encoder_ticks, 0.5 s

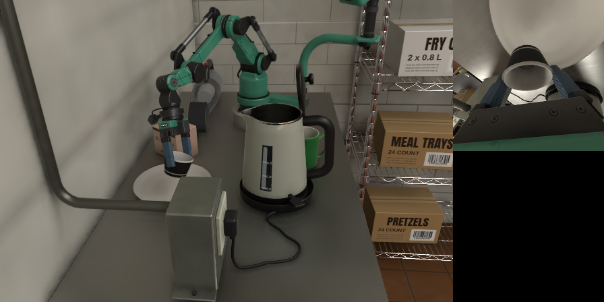R joints 7 46 112 18 75 -100, 478 -3 102, 29 26 -92, -95 3 -30, 67. Camera 1201 469 574, -80 -38 -47, -41 91 -4
2123,2570,3327,2249,2900,914,67

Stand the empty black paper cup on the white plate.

2201,2772,3306,2323,3099,928,66
